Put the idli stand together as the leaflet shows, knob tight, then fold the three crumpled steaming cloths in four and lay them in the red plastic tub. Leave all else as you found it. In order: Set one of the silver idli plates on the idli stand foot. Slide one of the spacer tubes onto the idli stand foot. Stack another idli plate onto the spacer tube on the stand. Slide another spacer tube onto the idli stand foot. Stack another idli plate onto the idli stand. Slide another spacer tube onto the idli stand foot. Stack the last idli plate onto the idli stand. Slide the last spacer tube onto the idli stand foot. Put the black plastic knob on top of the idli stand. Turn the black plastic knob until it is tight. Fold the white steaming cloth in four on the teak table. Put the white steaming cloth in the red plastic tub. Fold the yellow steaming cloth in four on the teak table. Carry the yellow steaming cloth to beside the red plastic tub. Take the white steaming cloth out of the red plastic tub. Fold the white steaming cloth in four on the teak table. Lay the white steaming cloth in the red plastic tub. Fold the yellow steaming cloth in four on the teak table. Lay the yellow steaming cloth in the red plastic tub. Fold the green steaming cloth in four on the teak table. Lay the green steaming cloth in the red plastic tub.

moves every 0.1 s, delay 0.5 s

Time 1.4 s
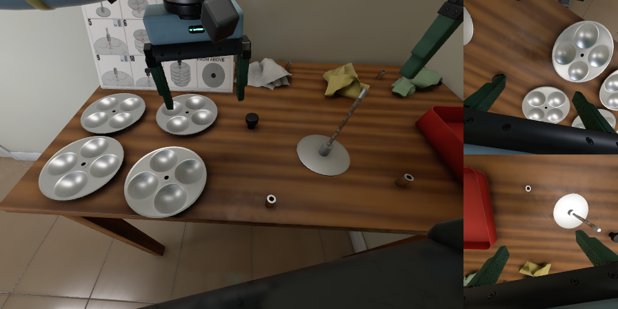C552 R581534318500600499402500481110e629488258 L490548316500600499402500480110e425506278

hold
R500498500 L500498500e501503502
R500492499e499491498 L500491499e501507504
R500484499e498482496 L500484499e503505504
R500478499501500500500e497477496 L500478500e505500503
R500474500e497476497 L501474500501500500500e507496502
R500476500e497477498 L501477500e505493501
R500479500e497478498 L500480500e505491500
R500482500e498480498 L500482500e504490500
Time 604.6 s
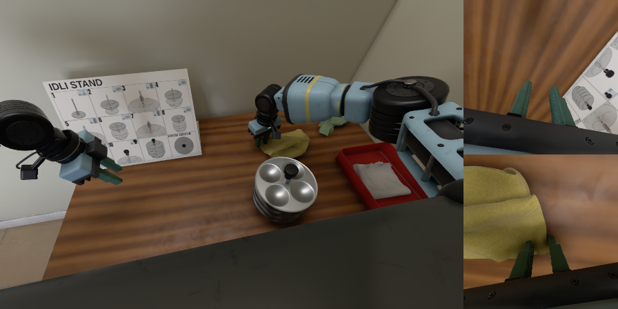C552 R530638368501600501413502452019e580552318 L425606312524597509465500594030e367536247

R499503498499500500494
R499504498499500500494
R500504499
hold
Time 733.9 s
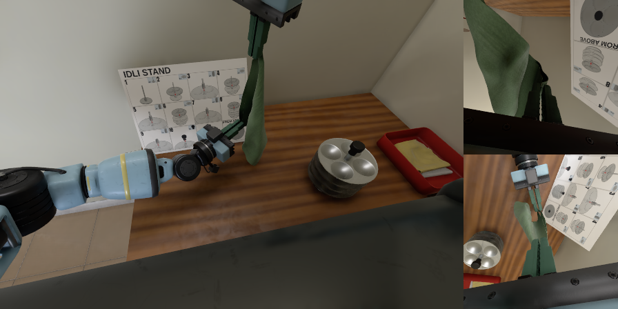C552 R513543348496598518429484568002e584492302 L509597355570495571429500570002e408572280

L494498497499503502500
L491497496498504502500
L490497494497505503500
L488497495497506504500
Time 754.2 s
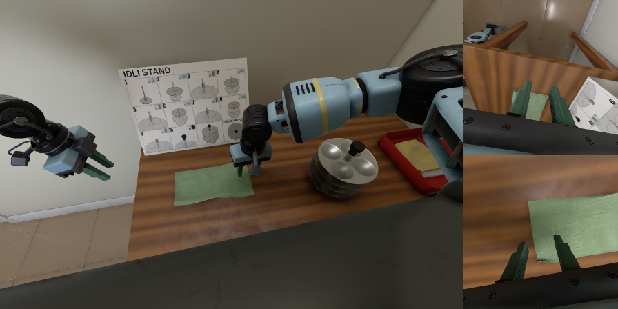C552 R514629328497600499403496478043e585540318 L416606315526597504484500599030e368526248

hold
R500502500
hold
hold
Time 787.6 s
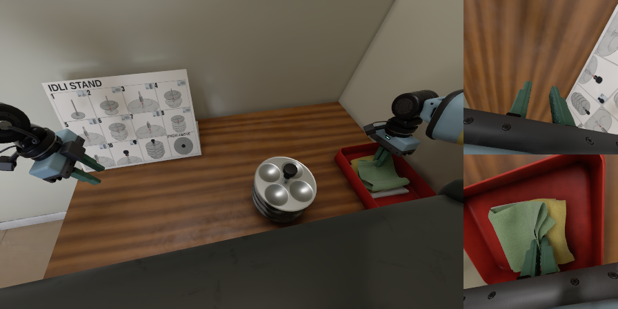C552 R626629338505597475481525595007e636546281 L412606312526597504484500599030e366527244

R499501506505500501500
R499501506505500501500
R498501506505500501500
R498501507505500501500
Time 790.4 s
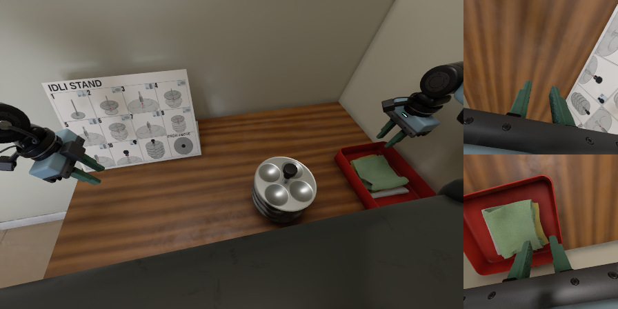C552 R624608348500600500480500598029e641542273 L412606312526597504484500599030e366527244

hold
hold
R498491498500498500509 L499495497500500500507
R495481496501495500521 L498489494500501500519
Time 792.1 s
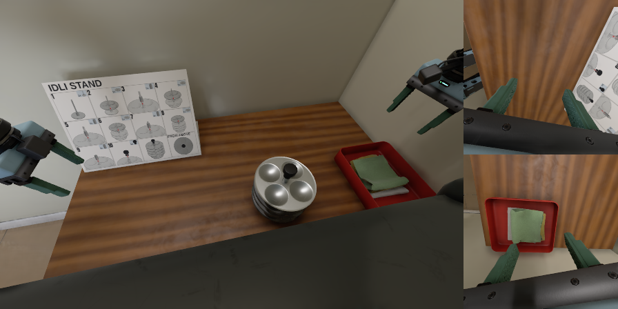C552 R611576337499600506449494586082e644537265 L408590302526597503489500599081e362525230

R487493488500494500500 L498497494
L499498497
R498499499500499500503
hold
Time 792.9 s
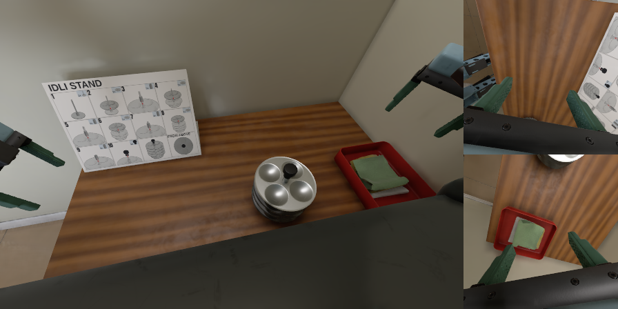C552 R597564323499600510429492570088e645536263 L406584294526597502494500600090e361526223

hold
hold
hold
hold
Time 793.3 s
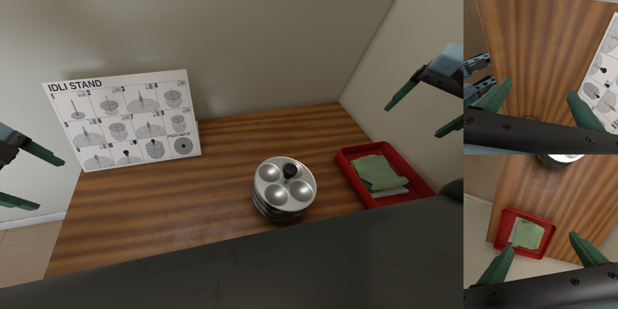C552 R596564323499599510428492569091e645536262 L406584294526597502494500600090e361526223

hold
hold
hold
hold
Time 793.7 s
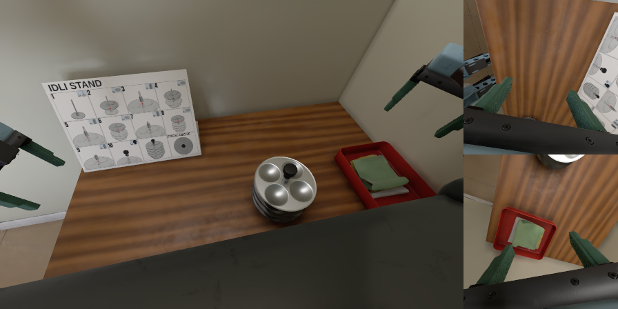C552 R596564323499600510428492569091e645536262 L406584294526597502494500600090e361526223

done
